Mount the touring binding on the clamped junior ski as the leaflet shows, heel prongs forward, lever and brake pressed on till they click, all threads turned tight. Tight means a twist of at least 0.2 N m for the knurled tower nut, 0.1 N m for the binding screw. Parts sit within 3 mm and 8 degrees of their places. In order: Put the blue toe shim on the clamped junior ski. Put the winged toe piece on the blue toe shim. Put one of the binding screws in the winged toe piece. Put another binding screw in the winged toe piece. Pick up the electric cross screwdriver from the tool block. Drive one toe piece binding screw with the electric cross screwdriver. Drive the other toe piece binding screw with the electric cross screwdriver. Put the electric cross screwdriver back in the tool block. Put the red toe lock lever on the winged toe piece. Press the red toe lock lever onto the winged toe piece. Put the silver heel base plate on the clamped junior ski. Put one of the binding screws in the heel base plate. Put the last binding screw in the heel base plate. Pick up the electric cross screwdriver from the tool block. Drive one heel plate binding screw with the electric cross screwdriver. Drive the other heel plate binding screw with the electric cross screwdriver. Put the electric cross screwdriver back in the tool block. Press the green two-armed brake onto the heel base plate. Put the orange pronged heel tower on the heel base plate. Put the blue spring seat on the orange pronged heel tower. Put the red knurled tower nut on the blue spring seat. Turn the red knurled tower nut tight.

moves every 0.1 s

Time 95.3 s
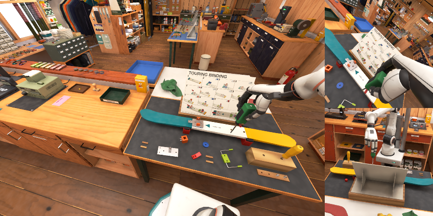C545 R602603343502600499495501600035t531539677i533597678m509593677r485561579l469560572e537534235

R544504468498507500500
R543505469498506499500t502540485
R544506468498506499500
R542507469499504499500
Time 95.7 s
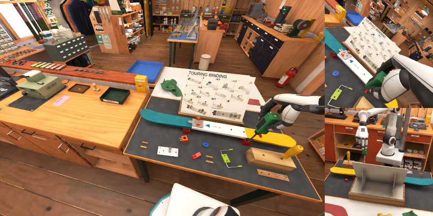C545 R618605331501600498504502600035t531539677i533597678m509593677r485561579l469560572e538533239

R543510469499502499500
R535512474
R523516482
R512514490
